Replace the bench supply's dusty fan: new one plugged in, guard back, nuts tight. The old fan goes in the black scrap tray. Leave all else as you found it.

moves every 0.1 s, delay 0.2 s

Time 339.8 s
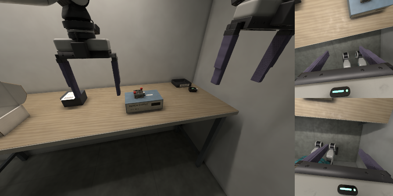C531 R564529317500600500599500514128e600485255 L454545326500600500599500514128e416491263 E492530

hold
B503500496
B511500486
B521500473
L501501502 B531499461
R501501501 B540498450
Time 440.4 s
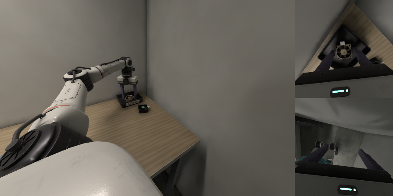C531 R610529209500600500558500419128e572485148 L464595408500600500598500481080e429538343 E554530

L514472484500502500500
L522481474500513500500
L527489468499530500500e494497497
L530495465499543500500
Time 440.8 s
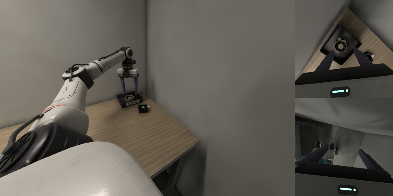C531 R610529209500600500558500419128e572485148 L470583402500600501596500472080e428536342 E554530

L530500465499549500500
L528504467499549500500
L527507469499546500500
L522510474499537500500
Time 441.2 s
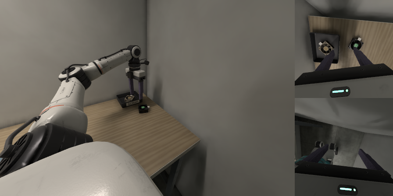C531 R610529209500600500558500419128e572485148 L483582387500600500555500416080e427536342 E554530

L516513481499524499500
L510514489500513499500
L504511496500505500500
L501506499
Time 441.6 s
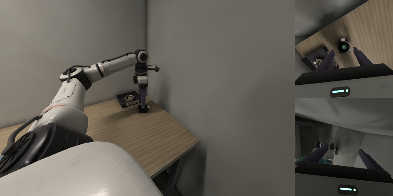C531 R610529209500600500558500419128e572485148 L490588378500600500517500401080e427537342 E554530

hold
L500501500
hold
L500500500
hold
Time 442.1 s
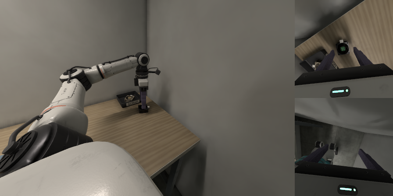C531 R610529209500600500558500419128e572485148 L491589378500600500516500401080e427538342 E554530

hold
L500507502500499500500
L500515504500498500500
L500521503500498500500
L500523501500498499500
L500519500
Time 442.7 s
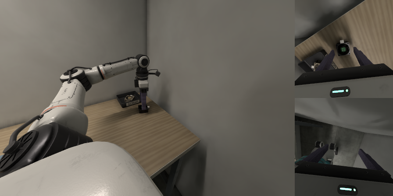C531 R610529209500600500558500419128e572485148 L491594379499600500518500402080e427539342 E554530

L500511500
L500504500
L500501500
hold
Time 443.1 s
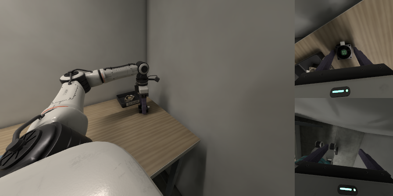C531 R610529209500600500558500419128e572485148 L491601379500600500519500402080e426540341 E554530

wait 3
L500500500500500501494
hold
L500500500500500500500
hold
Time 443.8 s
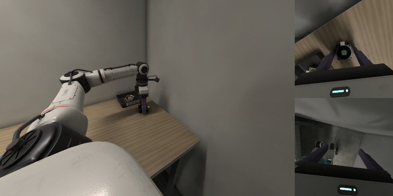C531 R610529209500600500558500419128e572485148 L491601379499600500519500402080e426540342 E554530

hold
L500500500500500500494
hold
L500500500500500500494
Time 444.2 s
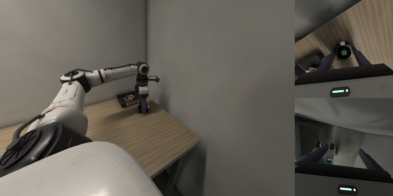C531 R610529209500600500558500419128e572485148 L491601379500600500519500402068e426540342 E554530

hold
L500500500500500500494
hold
L500500500500500500494
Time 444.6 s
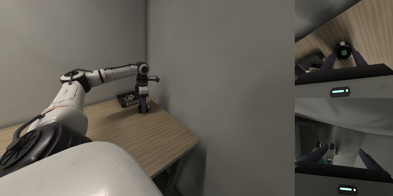C531 R610529209500600500558500419128e572485148 L491601379500600500519500402059e426540342 E554530

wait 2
L500499500
L500493500
L500485500
L500476500
L500469500e505490501
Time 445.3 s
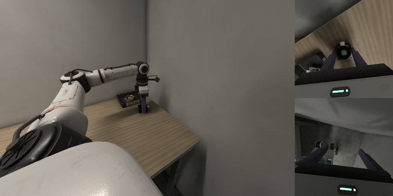C531 R610529209500600500558500419128e572485148 L491599379500600500519500402059e426539342 E554530

L500465499
L501461499500501500500
L502456497500504500500
L504452492500507500500
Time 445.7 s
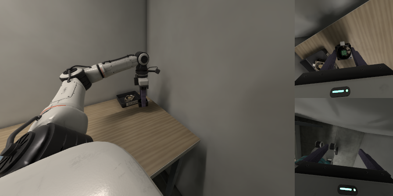C531 R610529209500600500558500419128e572485148 L491584379500600500519500402059e428535342 E554530

L509457484500509501500
L514467475500509501500e511484501
L519482465500510500500e507487500
L523495457499511500500e506491500
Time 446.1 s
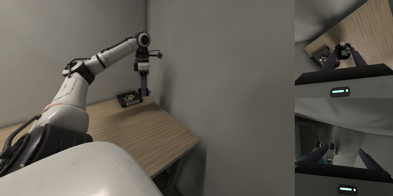C531 R610529209500600500558500419128e572485148 L494565373500600500508500400059e433529343 E554530

L525500454499511500500
L526501454499510500500
L524501457499509499500
L521500462499507499500
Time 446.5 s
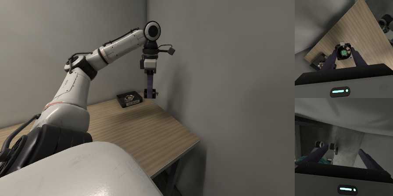C531 R610529209500600500558500419128e572485148 L504562354499600501492501400059e437525343 E554530

L517500469499505500500
L513501476499503500500e510490499
L509501484
L505500490
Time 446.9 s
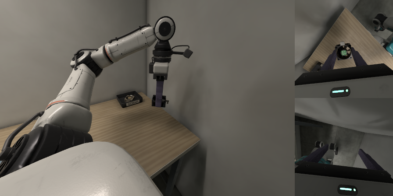C531 R610529209500600500558500419128e572485148 L512562339499600500482500402059e443521344 E554530

L503500496
hold
hold
hold
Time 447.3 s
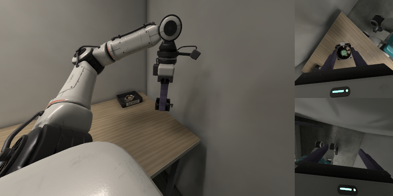C531 R610529209500600500558500419128e572485148 L514562335500600500482500402059e444520343 E554530

B499500503
B496500510
B492500521
L499499500 B489500532
R499499501 L498499500 B485499541
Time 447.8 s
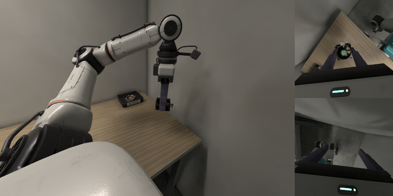C531 R610529209500600500558500419128e572485149 L514562335500600500482500402059e442520343 E554530

B482499550
B479499558
R500500501 B477499565
B475498570
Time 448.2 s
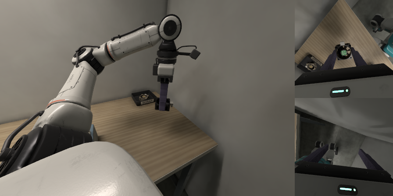C531 R610529209500600500558500419128e572485150 L514562335500600500482500402059e440520342 E554530

L499500500 B474498574
B473498576
B473498577
B474498575
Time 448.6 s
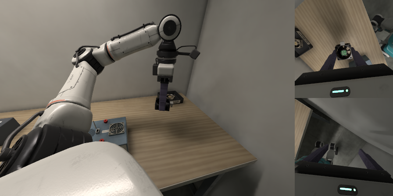C531 R610529209500600500558500419128e572484151 L514562335500600500482500402059e438520341 E554530

B475498572
B476498569
B477499563
B480499556
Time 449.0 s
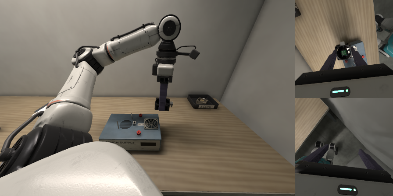C531 R610529209500600499558500419128e572484150 L514562335500600500482500402059e439520341 E554530

L501500500 B483499548
B486500539
R500501499 B490500529
R500500499 B494500518
